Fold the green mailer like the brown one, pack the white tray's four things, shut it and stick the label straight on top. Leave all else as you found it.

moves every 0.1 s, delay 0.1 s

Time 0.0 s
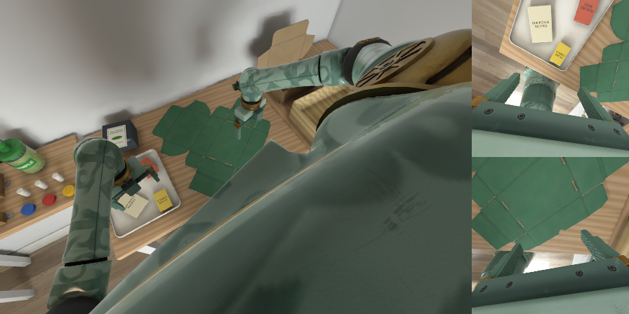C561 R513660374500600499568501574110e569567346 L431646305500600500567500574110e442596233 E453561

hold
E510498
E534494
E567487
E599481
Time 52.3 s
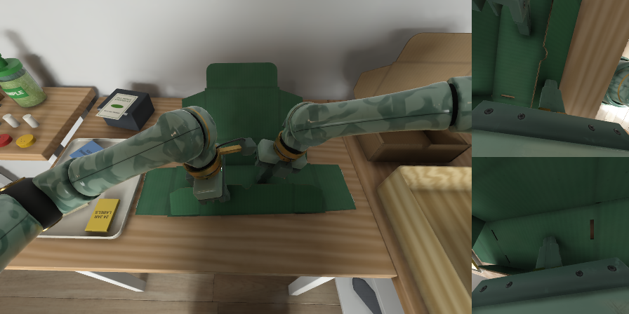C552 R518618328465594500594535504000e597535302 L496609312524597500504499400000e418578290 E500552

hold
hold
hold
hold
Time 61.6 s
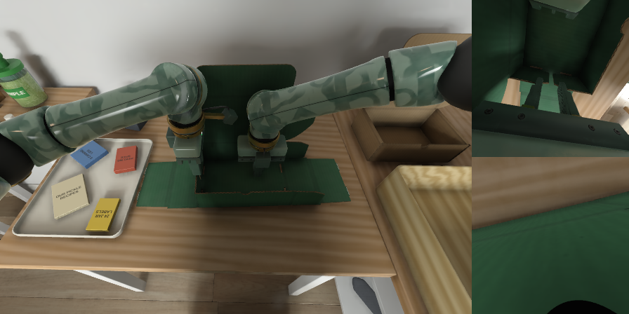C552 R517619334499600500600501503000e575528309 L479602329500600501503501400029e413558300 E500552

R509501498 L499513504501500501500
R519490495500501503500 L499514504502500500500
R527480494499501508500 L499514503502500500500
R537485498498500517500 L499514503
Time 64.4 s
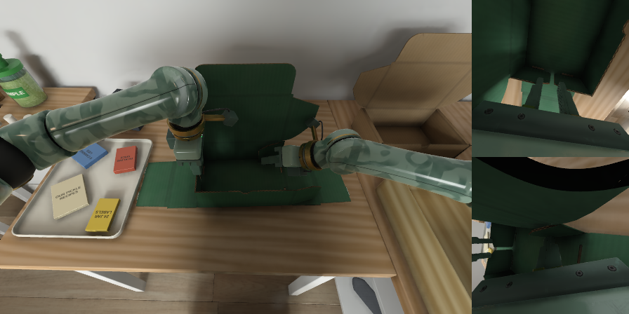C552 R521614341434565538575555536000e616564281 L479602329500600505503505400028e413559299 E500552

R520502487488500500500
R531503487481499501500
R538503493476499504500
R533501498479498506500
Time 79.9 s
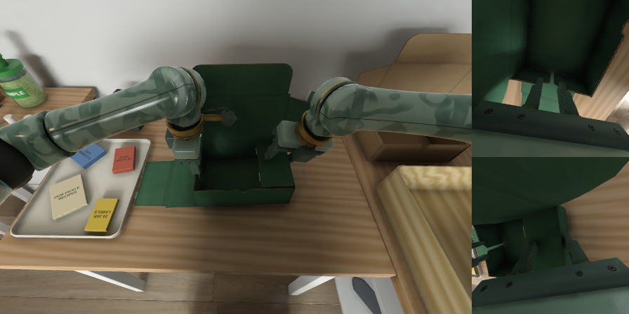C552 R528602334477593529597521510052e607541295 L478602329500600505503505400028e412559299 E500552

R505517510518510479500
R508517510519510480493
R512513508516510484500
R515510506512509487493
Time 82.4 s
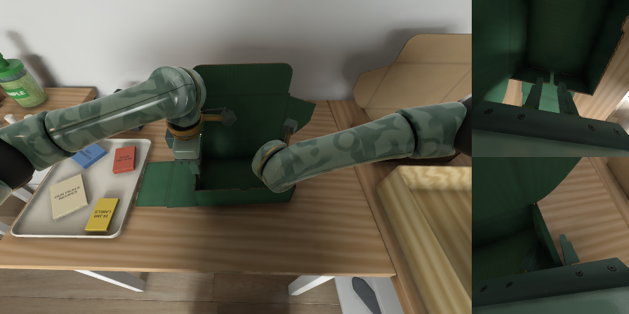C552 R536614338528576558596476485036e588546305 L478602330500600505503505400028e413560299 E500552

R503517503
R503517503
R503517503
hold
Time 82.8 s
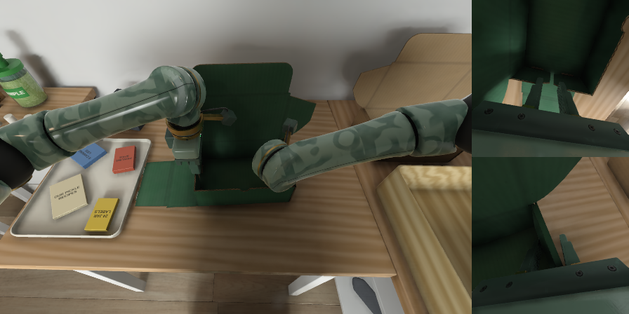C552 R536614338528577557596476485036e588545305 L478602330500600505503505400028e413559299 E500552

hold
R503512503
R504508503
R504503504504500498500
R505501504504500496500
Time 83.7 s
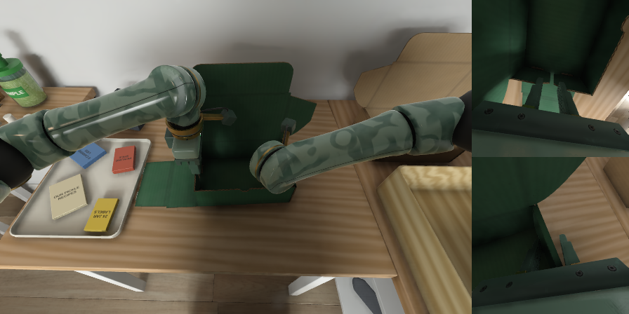C552 R537613338531574559595472485035e587544305 L478602329500600505503505400028e413559299 E500552

R504512502
R504515502
R504516502
hold
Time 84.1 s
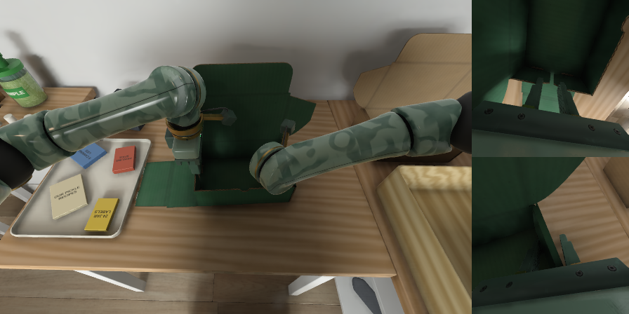C552 R537614338531574559595472485036e586545306 L478602330500600505503505400028e413559299 E500552

hold
hold
R504508503502500500506 L498508500
R505503503 L496500501
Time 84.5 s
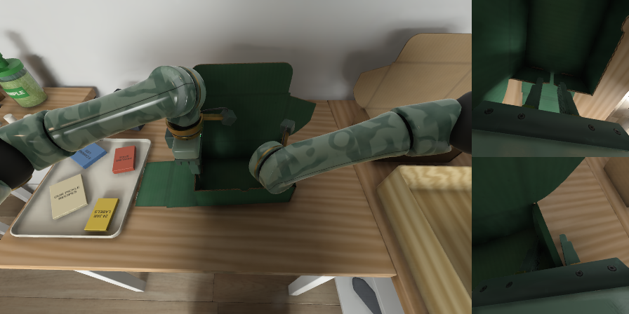C552 R537614338531575558595472485042e587544305 L478602329500600505503505400029e412559299 E500552

R509499503 L492489502499497499500
R514497503 L488479501499492498500
R518497501 L484481499498483496497
R520499500 L481492499497476495500
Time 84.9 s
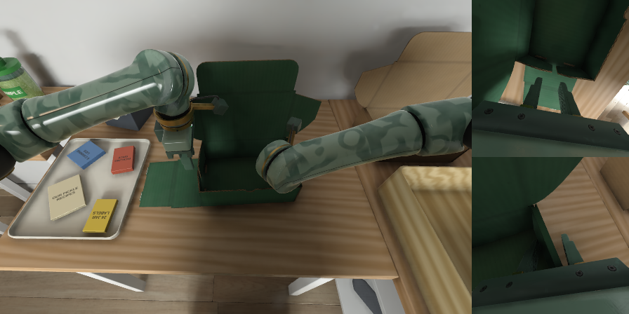C552 R542612338532574559595472485042e591543303 L472595329503600503516502401029e406553297 E500552

R514501500 L480499499496472494500
R506501500 L481501499496471493500
R500502499500500503500 L484504499496471494500
R496503499500500507500 L487507500496472495500e485506487
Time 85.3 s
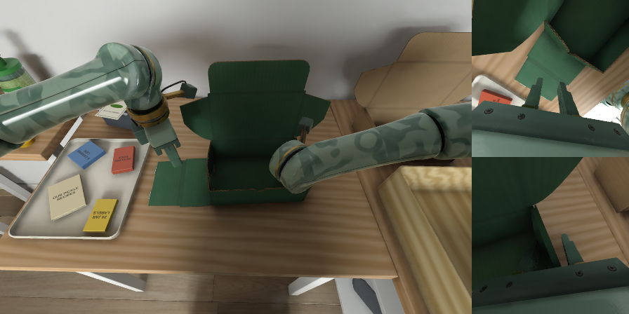C552 R545612338530574560595474485042e596543301 L465595328512599500555494417029e397552291 E500552

R494506499499500511500 L492509500495472496500
R492508499499500512500 L495509500495471496500
R492509500500500510500 L498510501495471497500
R493511500500500508500 L498511501495471497500
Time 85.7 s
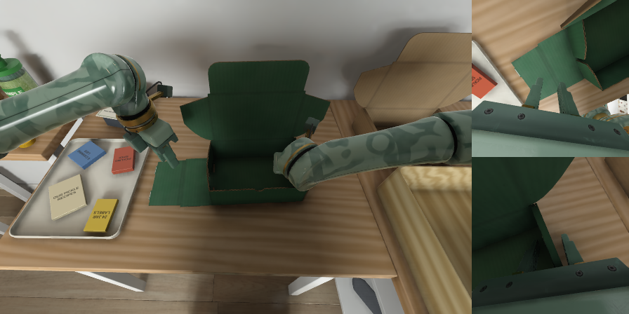C552 R542614338518579559598489485042e600545299 L462599329518598500584485449029e393554288 E500552

R495513499500501505500 L498512501494471497500
R496513500501501503500 L498512502494471497531
R497513500501501502500 L497511502494472497500
L494512501495474498500
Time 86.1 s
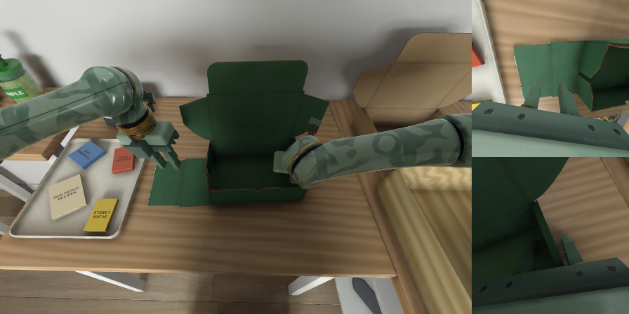C552 R541615338513581557599494486042e602546298 L461604329522597500597478491059e391555286 E500552

L483518499497484505500
L473523497499494512500
L476520497500499512500
L484513498500501508500
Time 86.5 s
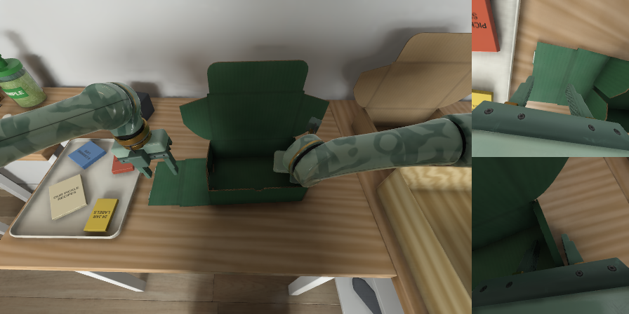C552 R541615338512582556599494487042e602545298 L453612328511599501599489506060e389556284 E500552

L491506500499501504500
hold
hold
hold
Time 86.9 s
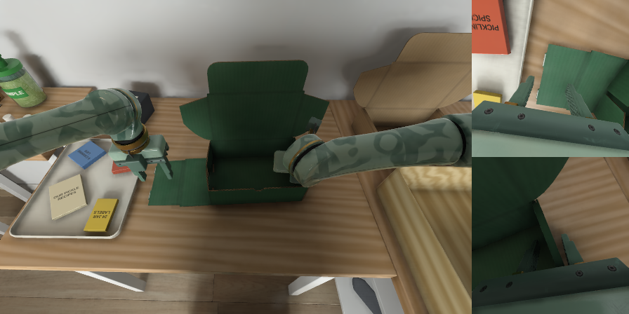C552 R541615338512582556599494487042e602545298 L450613328507600500600493505060e389556284 E500552

hold
hold
L499500500
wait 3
L501505501
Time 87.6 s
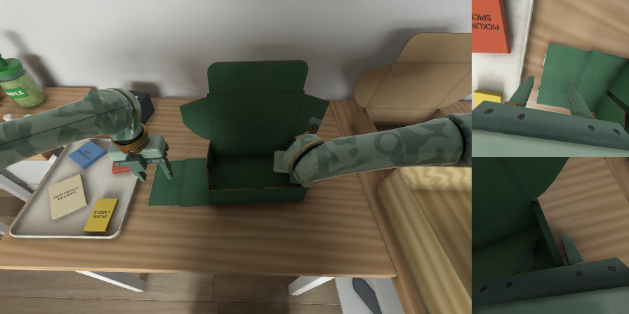C552 R541615338512582556599494487042e602545298 L450613328507600500600493505060e389556284 E500552

L502509501501499501500
L502511501
L501512501
L501512501
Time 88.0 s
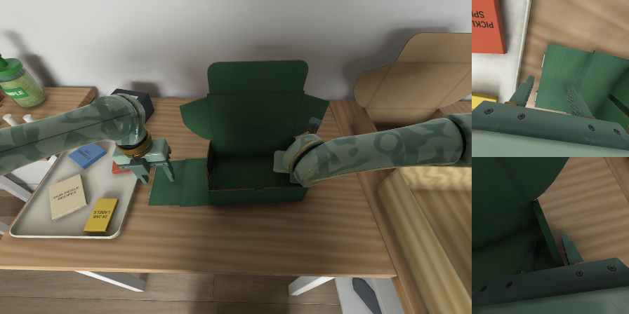C552 R541615338512582556599494487042e602545298 L451617328506600501600494506060e390558284 E500552

L500509501
L500507501
hold
hold
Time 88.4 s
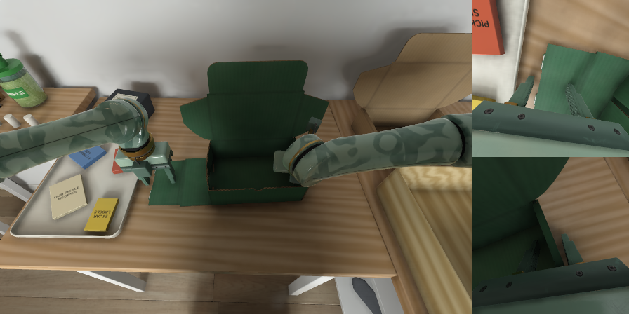C552 R541615338512582556599494487042e602546298 L451618328505600501600495506060e390558285 E500552

L503504501
L506503501
L509502501
L511502501
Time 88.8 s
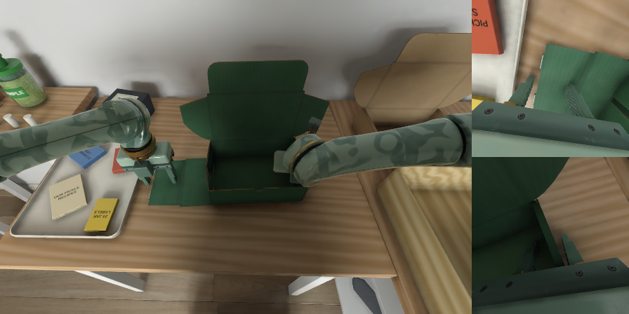C552 R541615338512582556599494487042e602545298 L453618328504600501600496506061e392558286 E500552

L508502501
hold
hold
L505502502
L506502502
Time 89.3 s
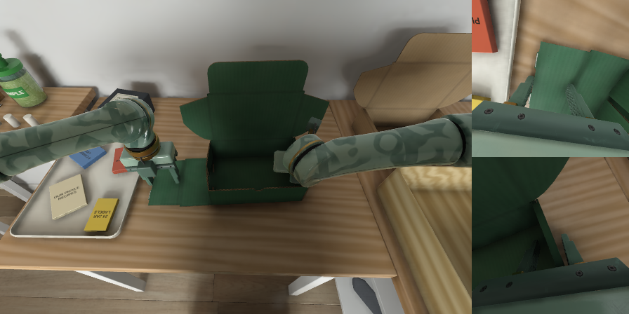C552 R541615338512582556599494487042e602545298 L454618328505600501600495506061e393558286 E500552

L506499502500501499500
L507495502500501502500
L509490501499500508500
L511487501499500513500
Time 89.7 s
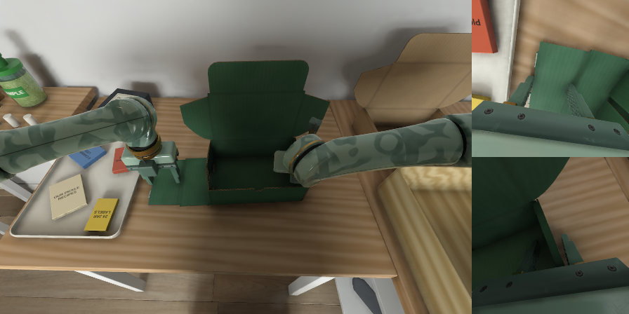C552 R541615338512582556599494487042e602545298 L454617328500600501600500506062e396556290 E500552

L516484501498500519500
L519483501498500523507
L520487501499500519500
L518493501500501512500e533489515
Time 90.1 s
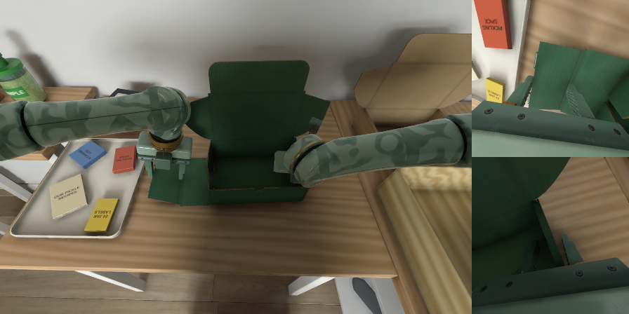C552 R541615338512582556599494487042e602545298 L458610328467594498594533506064e413545302 E500552

L512499500500501504500
hold
L505505500
hold
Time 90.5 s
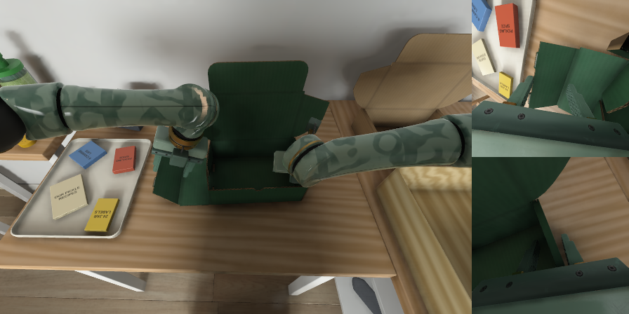C552 R541615338512582556599494487042e602546298 L461608329458591498591542506063e418544305 E500552

hold
L502505501500500492500
L497505501500500485490
L489506502500500476500
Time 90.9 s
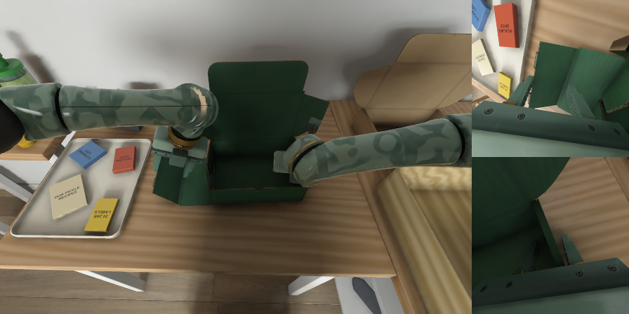C552 R541615338512582556599494487042e602546298 L460608329463593499593537506062e412546302 E500552

L486506503500500469494
L484508503501500466500
L485509502502500466495
L491509501503500467500
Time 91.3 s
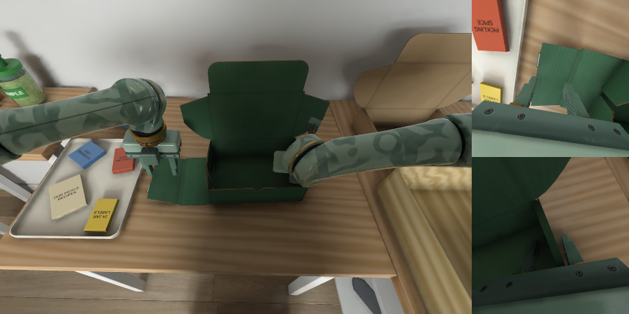C552 R541615338512582556599494487042e602545298 L453611329505600499600495505046e390556284 E500552

L498508502502499469496
L507503503502499474500
L514498502502500479500
L517494502501500485500
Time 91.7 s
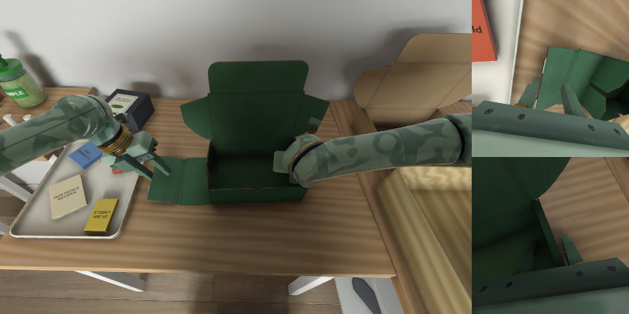C552 R541615338512582556599494487042e602545298 L453613330545589503589455505043e382562272 E500552

L518493501500500491460
L511495501500500496460
L504498501500500498487
hold
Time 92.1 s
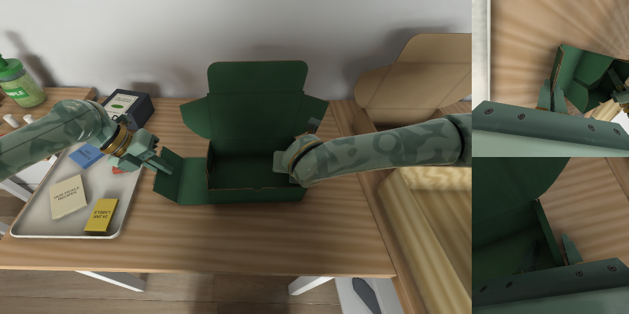C552 R540615338513582556599494487042e601546298 L459610330556583503583444504002e382564272 E500552

hold
hold
L501501501499500506500
L502499501499500511500
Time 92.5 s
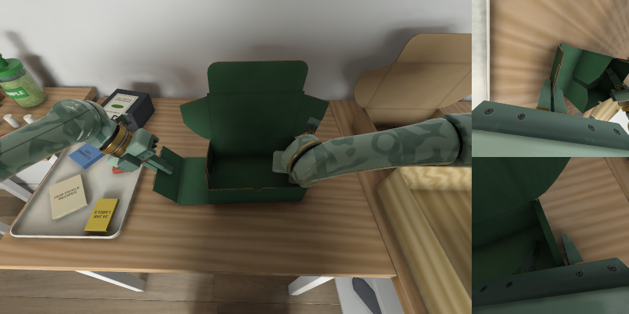C552 R541615338513582556599494487042e601546298 L459610330554584503584446504002e383563273 E500552

L505497501498500518500
L507497501498500524500
L509496501498501527500
L510497502498501527500
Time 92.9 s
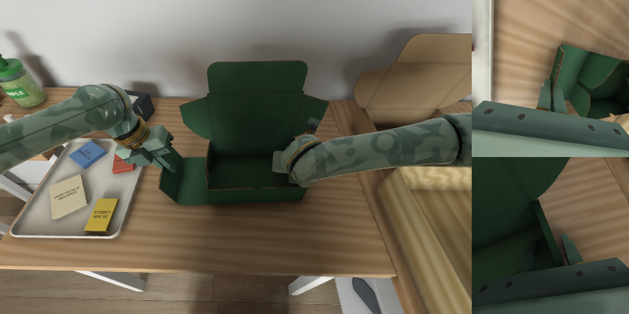C552 R540615338513582556599494486042e601546298 L462608330523597501597477505002e392557286 E500552

L510498502498501527500
L510499502499500528500
L509499502499500528500
L509496502500501525500
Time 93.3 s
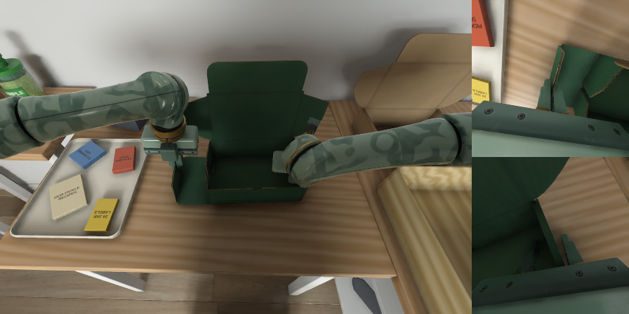C552 R540615338513582556599494486042e601546298 L466607330481598498598519505002e411547301 E500552

L510487502501501515500
L511477502501500502500e512484506
L513473502502500490500e491492498
L514474502502500482500
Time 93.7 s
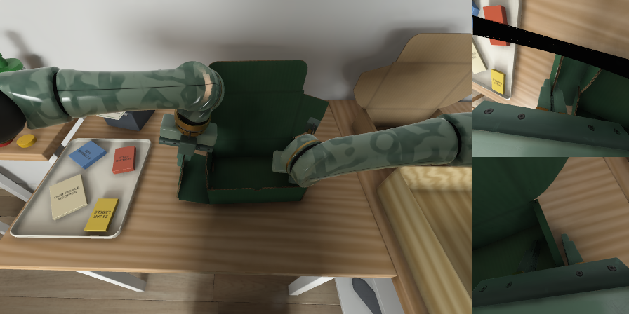C552 R541615338514582556599494485042e601546298 L470598330473596498596527504002e418540305 E500552

L512480502502500482500
L509488502502500487526
L505494502501500494500
hold
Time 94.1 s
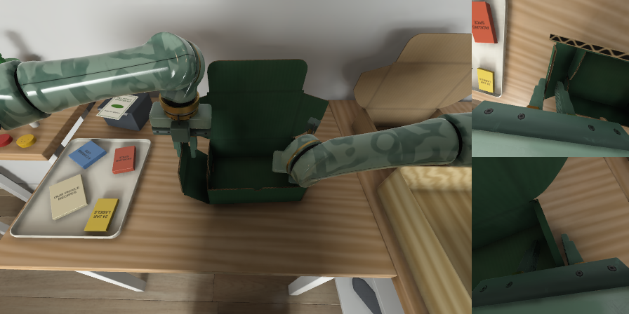C552 R541615338513582556599494486042e601546298 L474592330492600499600508504028e412540302 E500552

hold
L501501501500500498500
L507502501501500490500
L513502501501500481509
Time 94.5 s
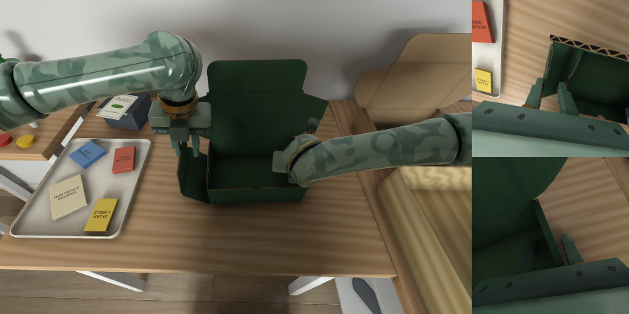C552 R540615338513582556599494486042e601546298 L475592331498600500600501505028e410543301 E500552

L515501500501500473500
L515499501501500469506e473539476
L514500501501500468500
L512502502501500469497
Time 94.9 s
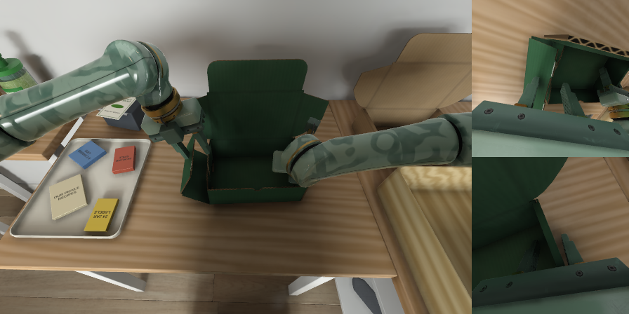C552 R541615338513582556599494486042e601545298 L481592330540592502592460504042e400557292 E500552

L508505501501500470500
L502509501501500472487
L493513501500499476500
L486516501500499481488
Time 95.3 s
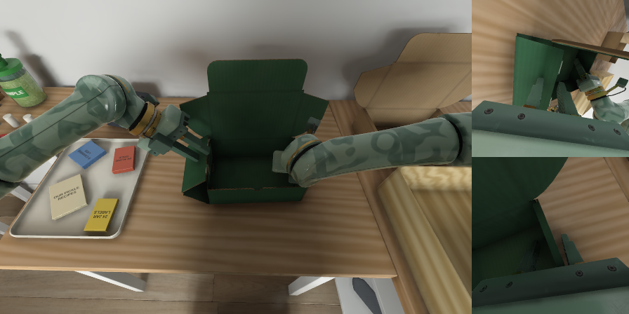C552 R541615338513582556599494486042e601545298 L481595331572569504569428503027e392571278 E500552

L479520500500500489500
L475524500500500495500
L475524500500500500500
L476522500499500503507
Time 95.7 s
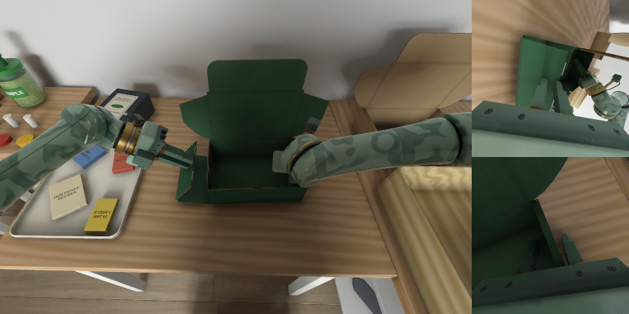C552 R541615338513582556599494486042e601545298 L471603330579561504561421502015e387575269 E500552

L482516499499500504500
L488509500500500503520
L497502500500500501500
L505496501500500499514
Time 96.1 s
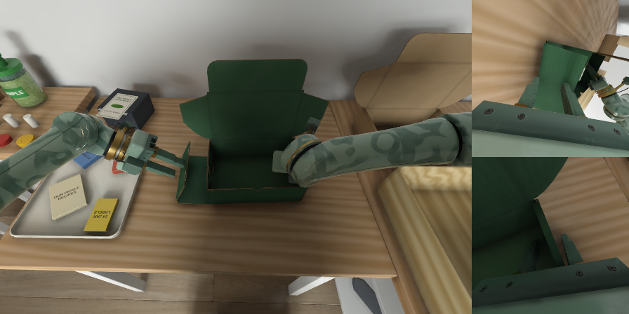C552 R541615338513582556599494486042e601545298 L465607330577564504564423503042e385574266 E500552

L513492501500500498500
L518489502500500498508
L524489502
L528490502
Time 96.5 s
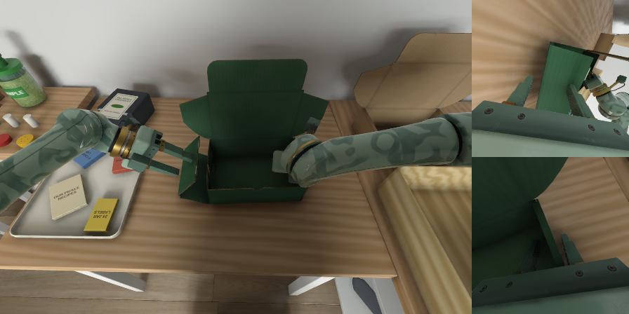C552 R541615338513582556599494486042e601545298 L472603330578562504562421503064e388575269 E500552

L529490502499500504500
L528491502499500508500
L525492502499500511500
L522494501500500513497
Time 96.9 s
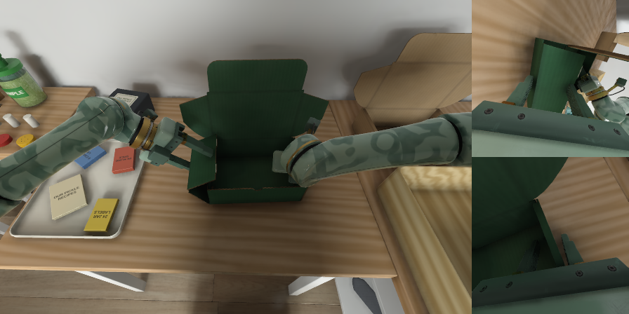C552 R541615338513582556599494486042e601545298 L484599331572570504570428504065e394572279 E500552

L518497503505500517500
L514500504510499521500e520488523
L508506506514498526493
L504509507516496529490
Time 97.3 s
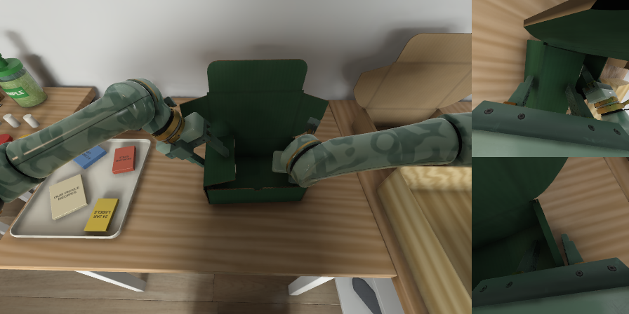C552 R541615338513582556599494486042e601546299 L490599332547587515588453497055e403567290 E500552

L501509507513495523500
L500508506510495516500
L499513506511494517500
L497515508514492522497
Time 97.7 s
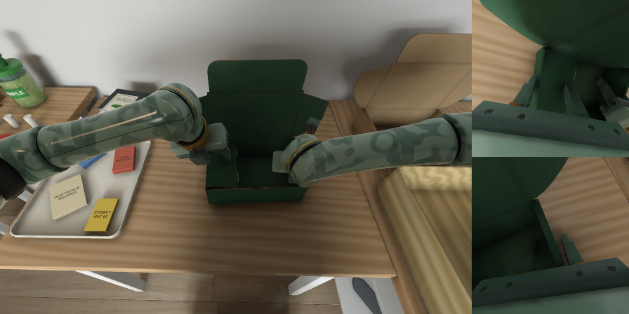C552 R541615338513582556599494486042e601546298 L490603335517592534598483499052e412562297 E500552

L493517509517490523500
L488516509518490522493
L485512506515490519500
L484508505510491515493
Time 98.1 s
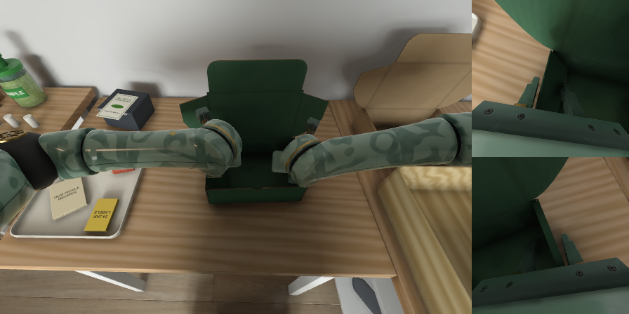C552 R540615338513582556599494486042e601546299 L486609337482581556598512513043e424562302 E500552

L484506504505492512500
L484505504502493509500
L487506504500495506497
L491508504500496504500
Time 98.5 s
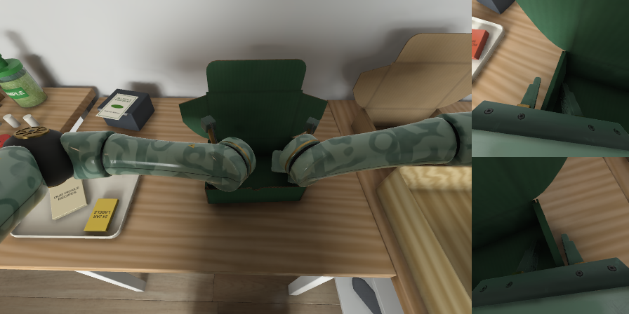C552 R540615338514582556599493485042e600546299 L482610338468575558595523522035e428561303 E500552

L493512503
L494515502
hold
L494511502
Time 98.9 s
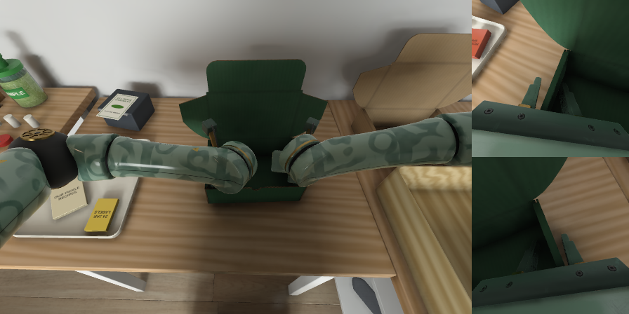C552 R540615338514582556599493485042e600546299 L481612338466574558594524524035e428563303 E500552

L494510502
hold
hold
L494511502
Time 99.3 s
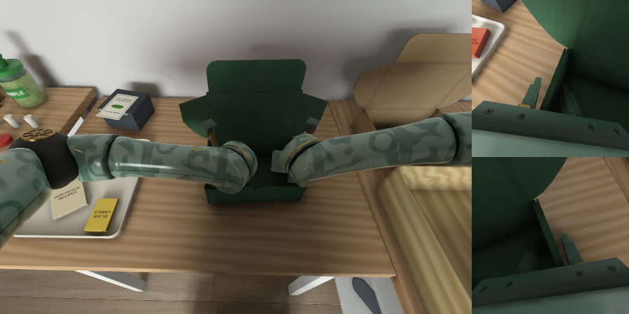C552 R540615338514582556599493485042e600546299 L481612338466574558594524524035e428563303 E500552

L494513502
L494514502499499501500
L494515502
L493515502
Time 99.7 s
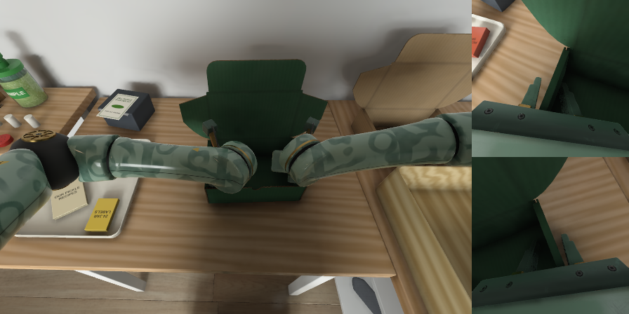C552 R540615339514582556599494485042e600546299 L482613338467575557594524523035e428563303 E500552

hold
hold
R500506501504500504503 L495506502501499497509
R499498500503499507500 L497498500500500493500
